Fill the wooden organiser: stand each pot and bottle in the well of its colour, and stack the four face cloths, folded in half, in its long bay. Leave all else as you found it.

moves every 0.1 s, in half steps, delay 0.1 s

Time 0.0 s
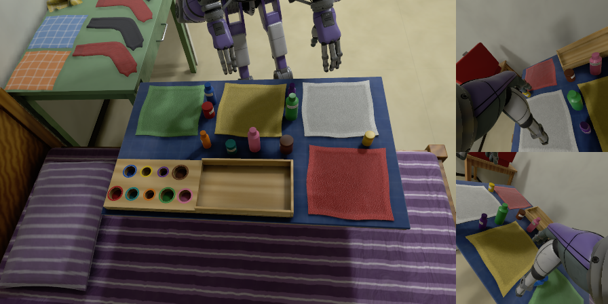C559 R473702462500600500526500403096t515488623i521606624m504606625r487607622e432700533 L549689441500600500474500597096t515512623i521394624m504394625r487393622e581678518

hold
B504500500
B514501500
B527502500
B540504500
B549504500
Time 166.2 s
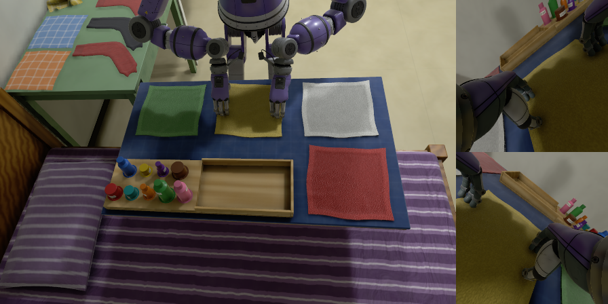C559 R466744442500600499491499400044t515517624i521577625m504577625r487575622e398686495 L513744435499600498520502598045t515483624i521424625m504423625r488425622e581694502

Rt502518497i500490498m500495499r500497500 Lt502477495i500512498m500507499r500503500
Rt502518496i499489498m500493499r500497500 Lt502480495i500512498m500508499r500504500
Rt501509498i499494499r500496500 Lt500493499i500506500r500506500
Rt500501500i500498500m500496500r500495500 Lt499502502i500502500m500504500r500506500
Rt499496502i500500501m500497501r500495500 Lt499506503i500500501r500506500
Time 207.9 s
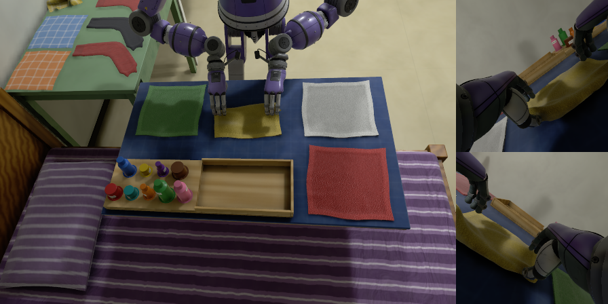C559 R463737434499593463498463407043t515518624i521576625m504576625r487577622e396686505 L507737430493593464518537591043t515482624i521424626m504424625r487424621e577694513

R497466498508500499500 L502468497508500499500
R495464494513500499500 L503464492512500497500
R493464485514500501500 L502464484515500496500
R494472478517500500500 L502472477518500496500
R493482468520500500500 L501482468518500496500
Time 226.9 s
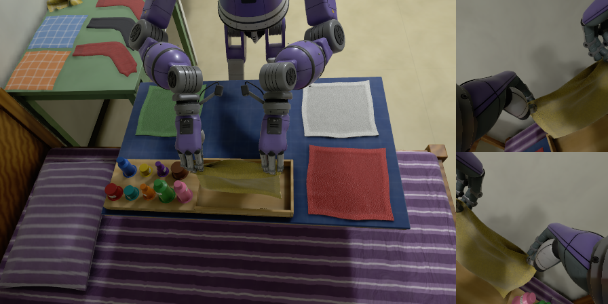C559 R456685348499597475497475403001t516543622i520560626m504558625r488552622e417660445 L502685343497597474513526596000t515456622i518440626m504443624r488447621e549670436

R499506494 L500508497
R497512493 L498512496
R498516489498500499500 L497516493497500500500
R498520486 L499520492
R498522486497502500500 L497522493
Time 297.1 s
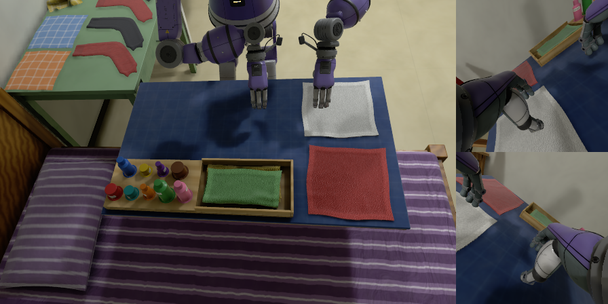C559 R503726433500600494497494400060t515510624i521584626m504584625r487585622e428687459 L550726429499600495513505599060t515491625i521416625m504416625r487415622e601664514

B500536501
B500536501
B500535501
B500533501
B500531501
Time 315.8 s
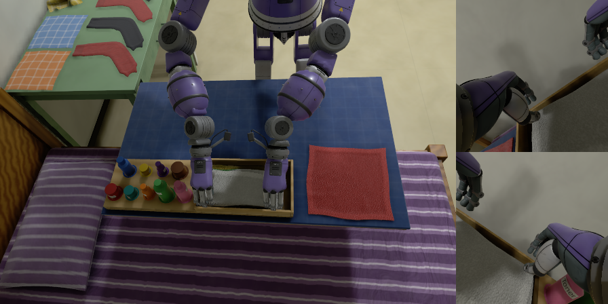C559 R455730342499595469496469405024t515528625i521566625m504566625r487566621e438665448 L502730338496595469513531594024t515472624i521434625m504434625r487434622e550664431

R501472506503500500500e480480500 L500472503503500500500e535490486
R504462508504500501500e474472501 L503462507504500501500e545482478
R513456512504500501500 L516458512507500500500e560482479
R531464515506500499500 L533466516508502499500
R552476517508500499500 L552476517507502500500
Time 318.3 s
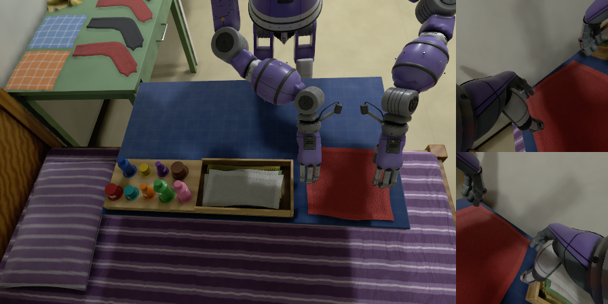C559 R536727361499600497492497400061t515509625i521585625m504585625r487586621e479666436 L583727355499600497517503598061t515491624i521415625m504415625r487414622e623653440

R522532501e536496501 L523536499
R512534501e527506507 L510534500
R506528499e523506506 L506528499
R503520500e514506505 L503520500
R503512500 L503512500
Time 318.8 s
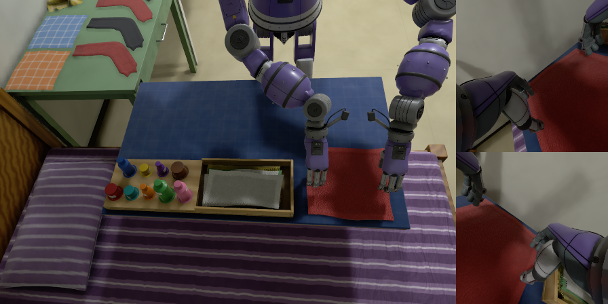C559 R540736361500600498492498400061t515509625i521585625m504585625r487586621e489666436 L588736355499600498518502598061t515491624i521415625m504415625r487414622e622656441

hold
hold
hold
hold
R500508500 L499508502
R500514500 L499516502501500498500
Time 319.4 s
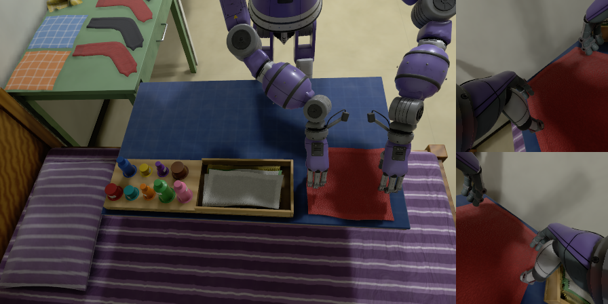C559 R541737361500600498492498400061t515509625i521585625m504585625r487586621e490666437 L588737355499600498518502598061t515491624i521415625m504415625r487414622e621656441

R500518500 L500518500
R500518500 L500518500
R500516500 L500518500
R500514500 L500514500
R500512500 L500512500e496500495
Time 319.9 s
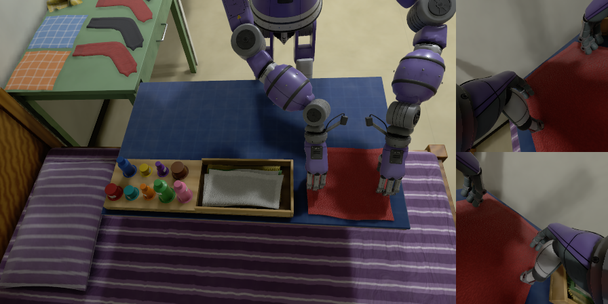C559 R541741361500600498492498400061t515509625i521585625m504585625r487586621e493667438 L588742355500600499518501598061t515491624i521415625m504415625r487414622e619659440

R500512500 L500512500e496500495
R500510500 L501508498e496502499
R500506500 L500506500
R500506500 Li500499500
R500506500 L500506500
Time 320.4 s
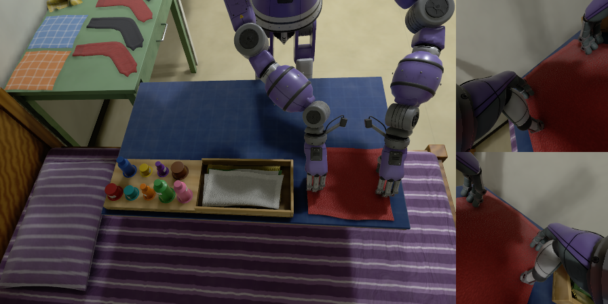C559 R541744361500600498492498400061t515509625i521585625m504585625r487586621e496668439 L588744355500600499518501598062t515492624i521415625m504415625r487414622e618659439

R500506500t500499500
Rm501501500 Li499499500m500499500
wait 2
Rt500503500i500499500m500499500r500495500 Lt500496500i500502500m500501500r500505500
R500506500t501511500i500494500m500497500r500494500 Lt501490500i500505500m500503500r500507500
Rt501519498i500490499m500494499 Lt501484499i500509500m500504500
Rt501521497i499489499m500493499r500497500 Lt501483499i500510500m500505500
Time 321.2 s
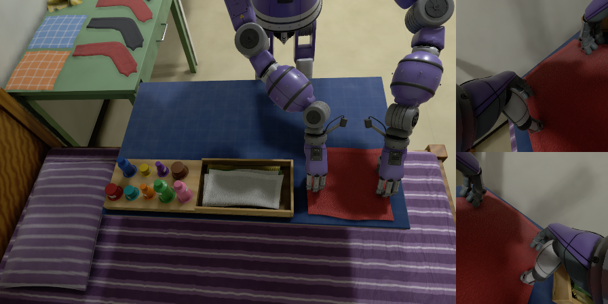C559 R541744361500600498492498400060t515509625i521584625m504585625r487582622e496667439 L588744355500600499518501598060t515491624i521416625m504415625r487418622e617659439

Rt501516498i500492499m500493499r500495500 Lt501488499m500505500r500504500
Rt501507499i500494500m500494500r500492500 Lt500494500i500505500m500506500r500506500
Rt500500501i500496500m500495500r500492500 Lt500498500m500505500r500507500
Rt500498501i500498500r500494500 Lt499500500i500504500m500504500r500505500
Rt500497501i500499500m500498501r500498500 Lt500501500i500502500m500502500r500502500
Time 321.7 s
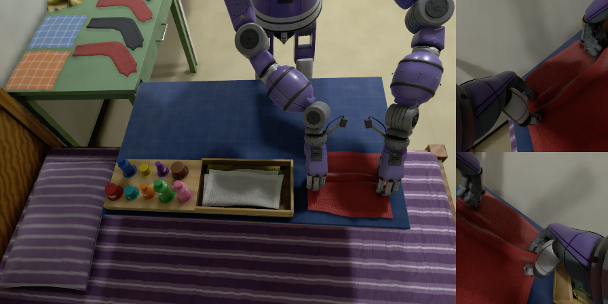C559 R541744361500600498492498400032t516527623i521572625m504575624r487572622e496668439 L588744355500600498518502598039t515477624i521424626m504423625r487427622e617659439

Rt500492501i500503500m500502501r500504500 Lt500505500i500499500m500499500r500496500
Rt499488501i500507500m500506500r500509500 Lt500509501i500495500m500496501r500491500
Rt499487501i500509500m500507500r500510500 Lt500510501i500494500m500495501r500491500
Rt500487501i500508501m500507501 Lt500509501i500494500
Rt500488501 Lt500509500i500495500m500496500
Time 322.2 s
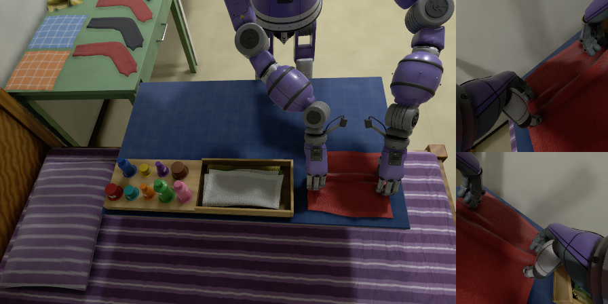C559 R541744361500600498492498400043t515521624i521578625m504579625r487579622e496668439 L588744355500600498518502598045t515482624i521422625m504422625r487421622e617659439

Rt500488501i500503501m499503501 Li500496500m500496500
Rt500489500i500502500 Lt500507500m500496500
Ri500501500 Lt500506500
Rt500492500
hold
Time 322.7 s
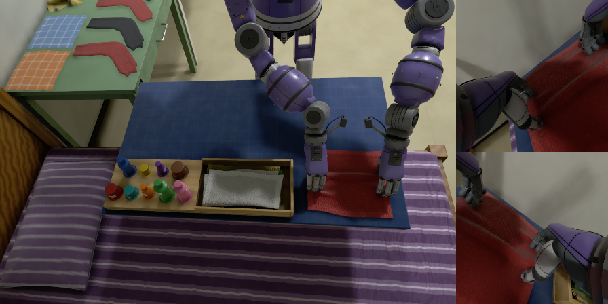C559 R541744361500600498492498400056t515511624i521583626m504582626r487581622e496667439 L588744355500600498518502598055t515488624i521418625m504418625r487419622e617659439

Rt500503500i500499500m500499500r500496500
Rt501513499i500495499m500497499 Lt500497500i500501500m500501500r500504500
Rt501523497i500489499m501494499r500496500 Lt501488499i500506500m500503500r500505500
Rt502530494i500485498m501491498 Lt501479497i500511499m500506499
Rt502520496m500492499r500495500 Lt501477496i500513498m500507499
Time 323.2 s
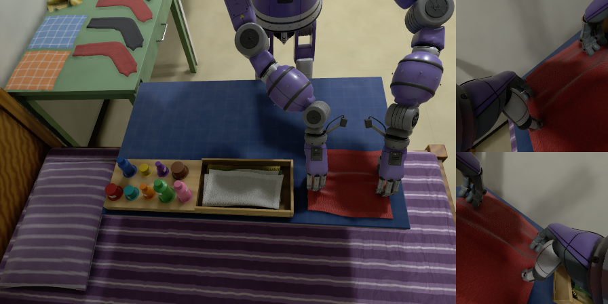C559 R541744361500600498492498400045t515518624i521578625m504579625r487578622e496668439 L588744355500600498518502598054t515487624i521419625m504418625r487422622e617659439

Rt500506499m500493499r500492500 Lt501486498i500510499m500507499r500504500
Rt499496502i500498500m500495500r500492500 Lt500497500i500505500m500505500r500507500
Rt499494503m500497501r500494500 Lt500503501m500504500
Rt499492502i500502501m500500501r500499500 Lt499506502i500499500m500501501r500502500
R499504502502500501500t499487502i500506501m500505501r500506500 Lt499511502i500496500m500497501r500496500
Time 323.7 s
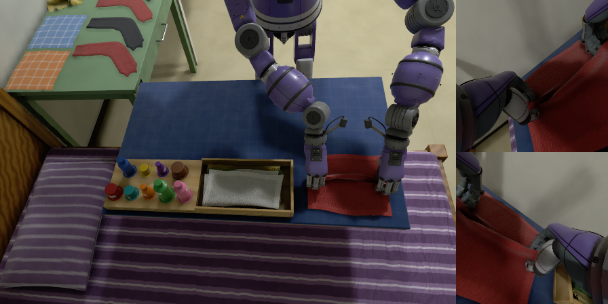C559 R541744361500600498492498400021t516534622i521568624m504570624r487568622e496668439 L588744355500600498518502598025t516469622i521430625m504427624r487430622e617659439

Rt499484502i500509501m500507501r500510500 Lt499514502i500493501m500495501r500492500
Rt500485502i500509501m500508501 Lt500513502i500493501
Rt500486502i500507501m500507501 Lt500511501i500494501m500495501
Rt500488501i500505500m500505501 Lt500509500i500495500
Rt500489501m500504501 Lt500508500i500496500
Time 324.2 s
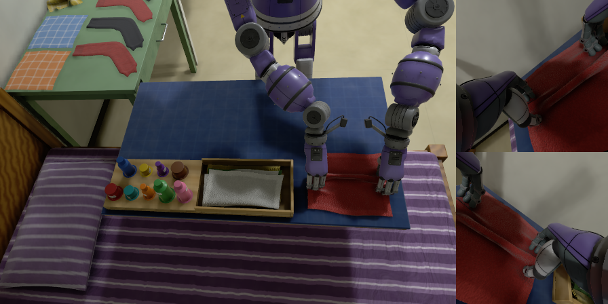C559 R541744361500600498492498400041t515521624i521577625m504577625r487577622e496667439 L588744355500600498518502598042t515481624i521424625m504423625r487422622e617659439

Rt500489500 Lt500507500
Rt500496500i500499500m500499500r500499500 Lt500501500i500501500m500501500r500502500
Rt500504500i500498500r500496500 Lt500494500i500503500r500506500
Rt501513499i500494500m500497500 Lt501486498i500507499m500503499
Rt501520497i500490499m500495499 Lt501479497i500511499m500505499
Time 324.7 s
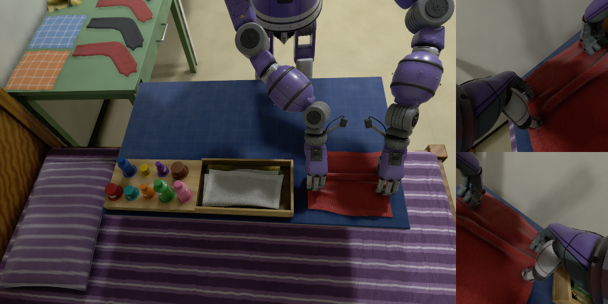C559 R541744361500600498492498400047t515516624i521579625m504578625r487576622e496667439 L588744355500600498518502598048t515485624i521422625m504423625r487424622e617659439

Rt502522496i499490499m500494499 Lm500506499r500502500
Rt501513497m500494499r500496500 Lt500493499m500505500r500503500
Rt500502500i500497500r500494500 Lt500501501m500504500r500505500
Rt499496502m500496500r500494500 Lt500504501i500501500r500505500
Rt499495502i500499500 Lt500504501r500504500
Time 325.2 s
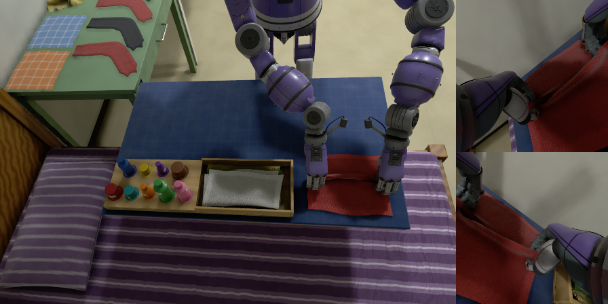C559 R541744361500600498492498400019t516537621i521569625m504572624r487571622e496667439 L588744354500600498518502598022t516467622i521431625m504429624r487431622e617659439

Rt499493502i500501500m500500501r500501500 Lt499505501i500499500m500500501r501500500
Rt499489502i500503501m500502501r500505500 Lt499508502i500497501m500498501r500495500
Rt499487502i500504501m500503501r500507500 Lt499510502i500495501m500496501r500492500
Rt500487502i500504501m500503501 Lt500510501
Rt500488501i500504500m500504500 Lt500509500i500495500m500496500
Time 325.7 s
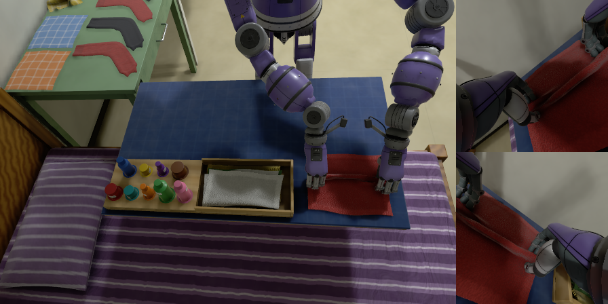C559 R541744361500600498492498400029t515527624i521571625m504572625r487573622e496667439 L588744355500600498518502598032t515475624i521429625m504428625r487428622e617659439

Rt500489501i500504500 Lt500507500i500495500m500496500
Rt500489501i500504500m500503501 Lt500506500
Rt500492501i500501500m500500501r500498500 Lt500503501i500498501r500502500
Rt500501500i500499500r500495500 Lt500494500i500503500m500501500r500505500
Rt500508499i500495500m500499500r500495500 Lt501485498i500508499m500504500
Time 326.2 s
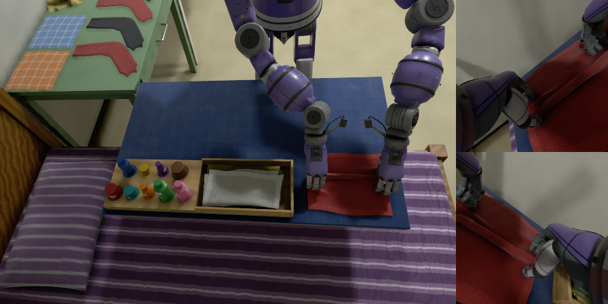C559 R541744361500600498492498400038t515521624i521574625m504574625r487574622e496667439 L588744355500600498518502598041t515481624i521426625m504426625r487426622e617659439

Rt501512498i500493499m500498499 Lt502478495i499512497m500506499
Rt501512498m500497499 Lt501483496i499510498m500506499r500503500
Rt501507499r500498500 Lt500495499i500505499r500504500
Rt500501500i500499500r500498500 Lt499503502i500501501r500505500
Rt500498500r500498500 Lt499506503i500499501m500502501
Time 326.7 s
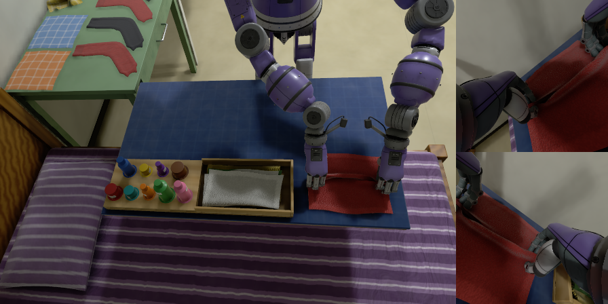C559 R541744361500600498492498400025t516531623i521569625m504572625r487569622e496667439 L588744355500600498518502598013t516462621i521436624m504431624r487433622e617660439

Rt499497501r500498500 Lt499506502r500503500
Rt499496501i500500501 Lr500503500
Lt500504501m500502500
Rm500499501
Rt500496501i500501500 Lt500504501i500498501m500501500r500499500
Rt500495501r500502500 Lt500506501i500496501m500499500r500495500
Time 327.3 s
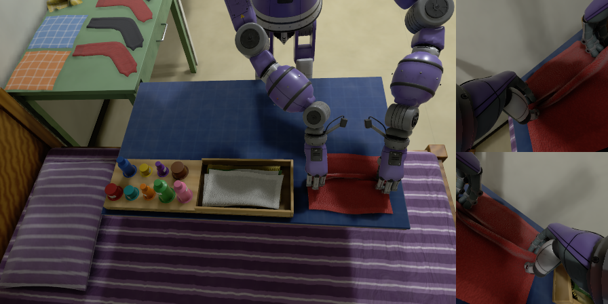C559 R541744361500600498492498400026t515530623i521569626m504572625r487566622e496667439 L588744355500600498518502598019t515468623i521436624m504433625r487438622e617659439

Rt500494501m500498500r500504500 Lt500507501i500495501m500498500r500492500
Lt500507501i500495501m500497500r500493500
Rt499494501 Lt500506501i500495501
Rt499496501i500499500r500498500 Lt500503501i500498501m500499501r500501500
Rt500499501m500499500r500496500 Lt500498500i501500500r500506500
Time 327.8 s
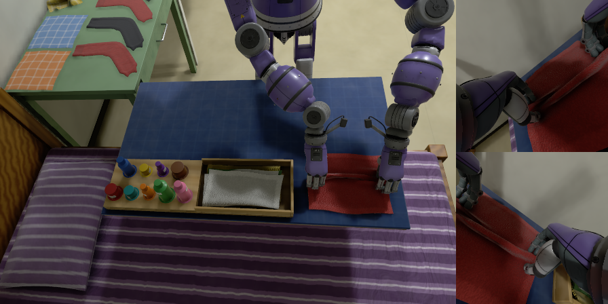C559 R541744361500600498492498400028t515527624i521569625m504571625r487570622e496667439 L588744355500600498518502598027t515474624i521433625m504431625r487430622e617659439

Rt500507499i500495499m500497499r500495500 Lt500493499i500503499m500501500r500506500
Rt501515496i499491498m500495499 Lt500491498i500504499m500502499r500505500
Rt501517495i499490497m500494498r500498500 Lt500493499r500502500
Ri500492498m500495499r500498500 Lm500501500
Rt501508497i500494498m500496499r500498500 Lt501493498i500505499m500503500r500501500
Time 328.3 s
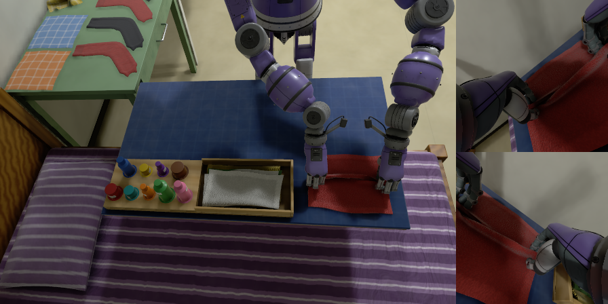C559 R541744361500600498492498400007t516542620i521561623m504566624r487564622e496668439 L588744355500600498518502598017t515466623i521436625m504433624r487437622e617659439

Ri500494499m500496500r500498500 Lt501488496i500508498m500504499
Rt501512495i500490497m500495499r500498500 Lt502481492i499513496m500507498r500502500
Rt501513495i500489497m500494499r500498500 Lt502483493m500506498
Rt502517493i499487496m500493498r500498500 Lt502481491i499514495m500507498r500502500
Rt502518492i499486495m500493498r500498500
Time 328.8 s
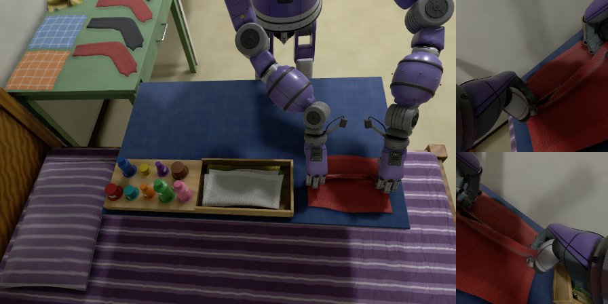C559 R541744361499600498492498400003t517543620i521560624m504562624r487561622e496668439 L587744355500600498518502598005t516458621i520439624m504438623r487439622e617659439

Rt502519492i499485495m500493498r500497500 Lt502481491i500515495m500506498r500502500
Rt502519491i499484494m501493498 Lm500506498
Rm501492498r500498500 Lt502480491i500516495r500502500
Rt502520490i499483494r500498500 Lm500507498
Ri500483494m500492497 Lt502479490i499517494r500502500
Rt502521490m500492497 Lt502478490m501507498r500502500
Ri500482493r500499500 Lt502478489i498518493m501507498r500502500
Rm500492497r500499500 Lr500502500
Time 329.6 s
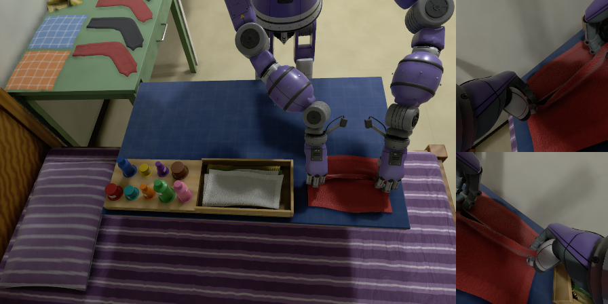C559 R541744361500600498492498400002t517543621i522559625m504561625r487556622e496667439 L588744355500600498518502598002t517457622i521440625m504440624r487444622e617659439

Rt502522489m500491497r500498500 Lt502477489m500508497
hold
Li499519493
Lr500501500
Ri498482493 Lt502476488m501508497
Lm501508497r500501500
R500504500t502523489 L502504501i500520492r500501500
R499500502m501491496 L502502501500500500500
R499496502500500500500r500499500 L502496501
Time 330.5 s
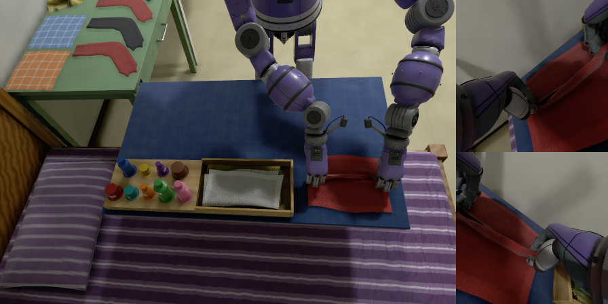C559 R541744361500600498492498400002t516543621i520559625m504560625r487555622e496667439 L587744355500600498518502598002t516457622i520440625m504441624r487445622e617659439

R499490502i499481492 L502490501m500508497r500501499
R500480500 L502482501498500499500
R502474501497500500500 L500476503497500500500t503475487m501509496r500501500
R500474503 L500474503
R500474503 L500474503497500500500
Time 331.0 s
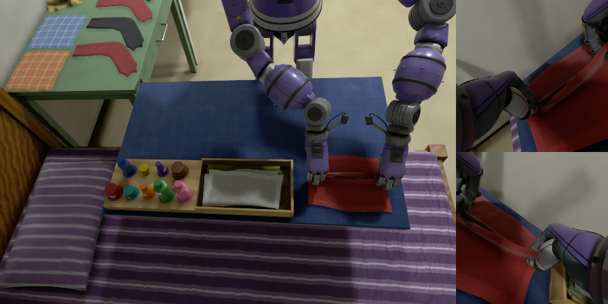C559 R541740361499600497492497400001t515543622i518559625m504560625r487554622e492667438 L588740355500600497518503598002t516458622i520441625m504442625r487446621e620658441

R500476500498500499500 L499476502
R500482500 L500482503
R502486501 L502486501
R502490501 L500490500
R500492500 L497492500499500502500
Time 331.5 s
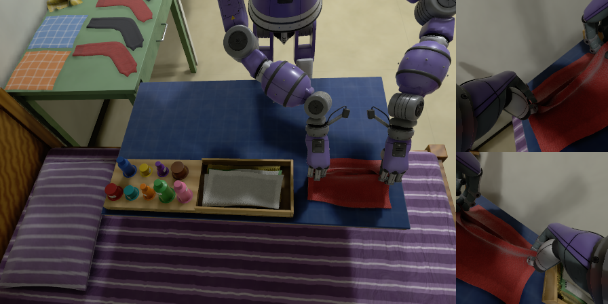C559 R541734362500600496492496400001t515543622i518559625m504560625r487554622e488667437 L588734355500600496518504598001t517458622i520441625m504442625r487447622e623655442

R500494500 L499494502
hold
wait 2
Lt502477489i499518493m500507497r500499500
Lt500491496i500507497m500499499r500492500
Lt499512501i501492499m500489500r500483500
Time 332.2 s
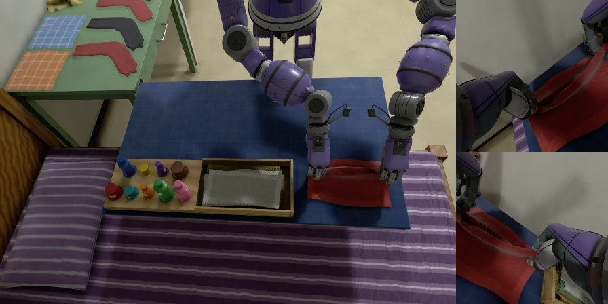C559 R541732362500600496492496400001t515543622i518559625m504560625r487554622e487666436 L588732356499600495518505598002t516458622i520441626m504442625r487447622e624655443

Lt499523502i501485500m500487500r500481500
Lt499524502i500485500m500486501
Lt499515501i500491500m500493500
Lt500504500i500498500m500497500
hold
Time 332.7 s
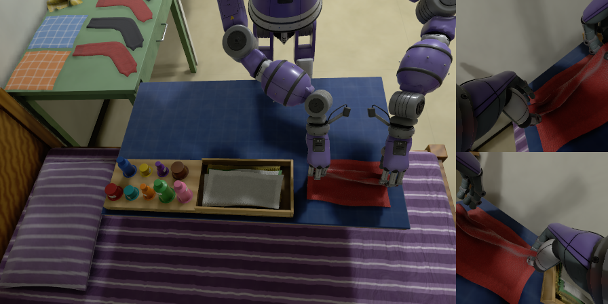C559 R541732362500600496492496400001t515543622i518559625m504560625r487554622e487666436 L588732356499600495518505598041t515481624i521425625m504425625r487426622e624655443

hold
hold
hold
L500502500
L500506500
L500510500
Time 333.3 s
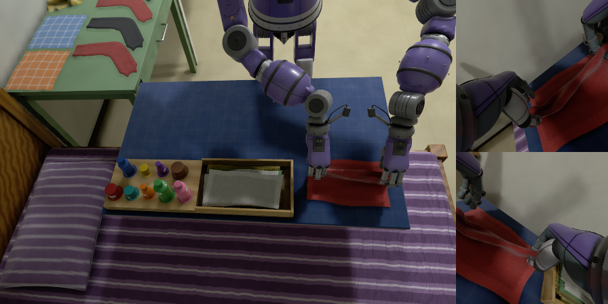C559 R541732362500600496492496400001t515543622i518559625m504560625r487554622e487666436 L588733356499600495518505598041t515481624i521425625m504425625r487426622e624655443

L500512500
L500514500
L500516500
L500518500
L500516500
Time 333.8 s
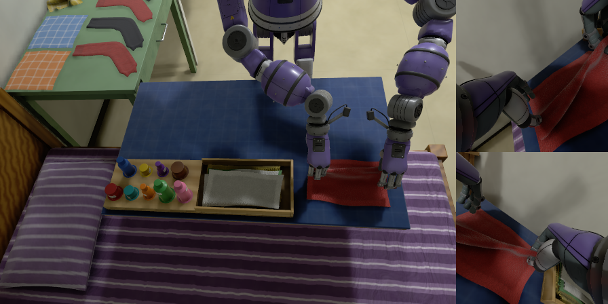C559 R541732362500600496492496400001t515543622i518559625m504560625r487554622e487666436 L588737356499600495518505598041t515481624i521425625m504425625r487426622e622657442

L500514500
L500514500
L500512500
L500508500
L500504500
